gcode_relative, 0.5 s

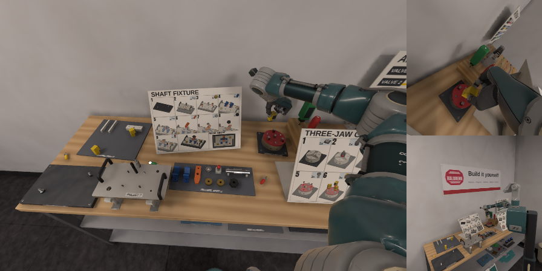R 549 -510 198, 6 -8 -100, -8 -99 7, 6, tips 16 32 124, 16 61 125, 7 45 63, -10 43 55, -22 42 51. Base. Head -20 47. Camera 129 -33 662, 64 -23 -73, -34 -94 0

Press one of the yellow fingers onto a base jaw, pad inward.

G91 G1 X4.8 Y-47.4 Z-48.3 A4.2 B4.3 C-21.0 S0.0
